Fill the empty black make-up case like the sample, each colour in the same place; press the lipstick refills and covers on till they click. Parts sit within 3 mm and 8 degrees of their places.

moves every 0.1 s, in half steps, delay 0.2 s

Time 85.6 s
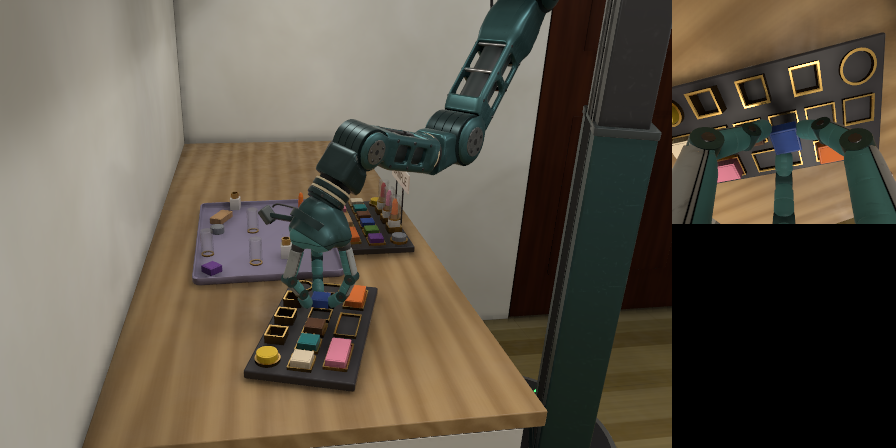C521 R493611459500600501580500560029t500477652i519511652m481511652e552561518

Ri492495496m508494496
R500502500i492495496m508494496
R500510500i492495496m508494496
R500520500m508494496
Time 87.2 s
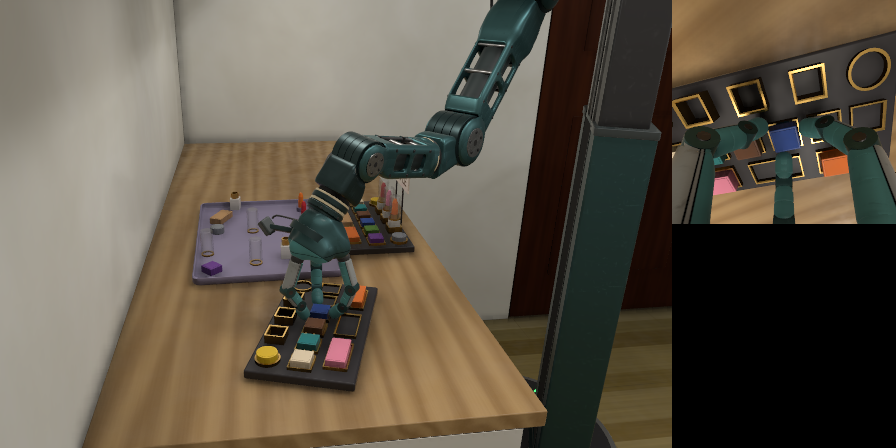C521 R493614460500600500581500559037t500473652i523513652m477513652e552561518

R493470570502522500500t500504500
R489478602502534500500t500504500i496498500m504498500
R487484620500540500500t500504500m504498500
R488490626500544500500t500504500i496498500
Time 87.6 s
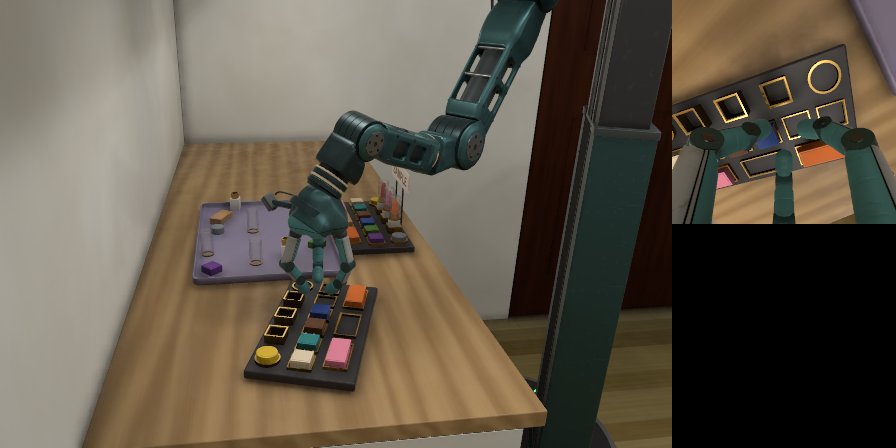C521 R492608470499600500587500549030t500477652i520512652m480511652e553564522

R488492626500546498500t500504499i495497498m505497498
R488494626502548498500t500501500i499499500m501499500
R488494626502550498500t500504499i496497498m505497498
R488494628502550500500t500509496i490494495m511494495
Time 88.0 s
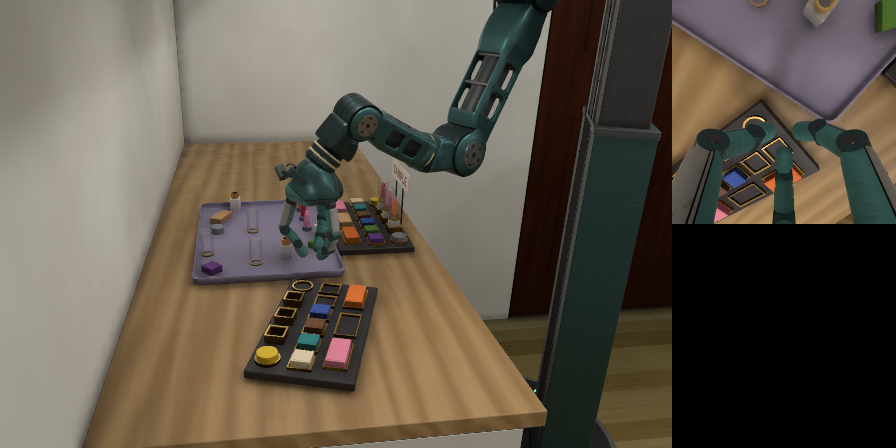C521 R489605496500600499598500519019t500482652i515509651m485509651e557571534

R486494628502552500500t500499501i501501501m498501501
R486492626502552498500
R486492626502552498500
R487494622502552500500
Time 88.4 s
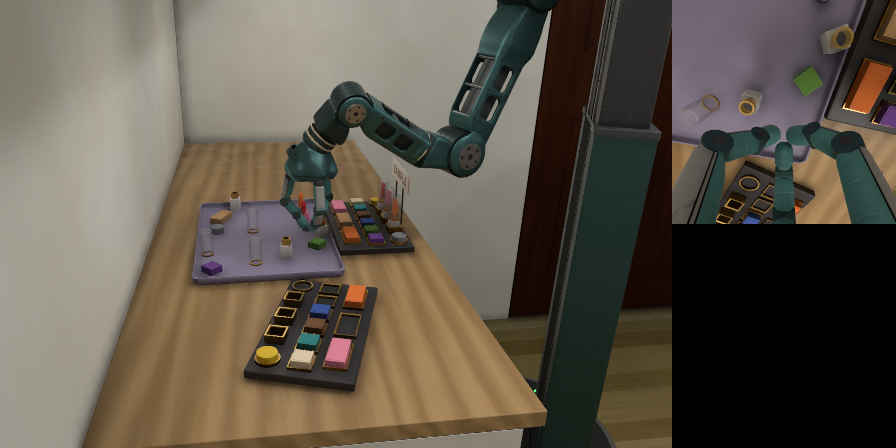C521 R487604523500600499598500481012t500485651i512507650m488507650e559574544

R488496616502550500500
R492502596502542500500
R492508572502532500500
R496514542502518500500
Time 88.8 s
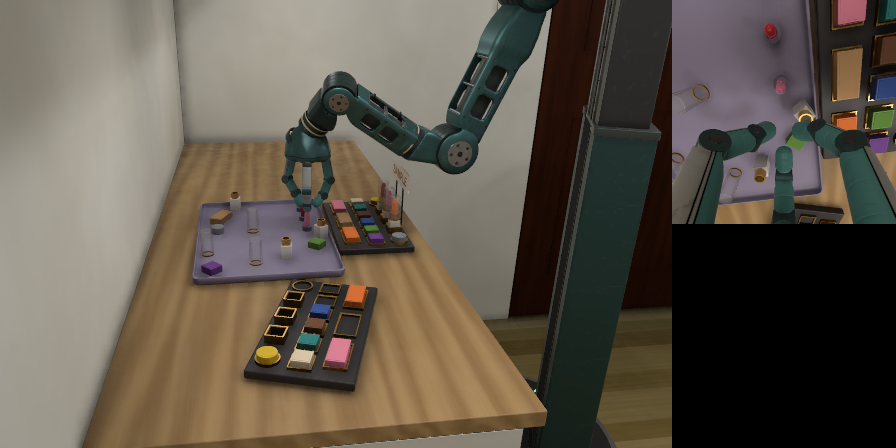C521 R484603549500600500584500446020t500482653i516509652m484509652e558575551

R499514518
R499510504500502500500
R500504500
hold
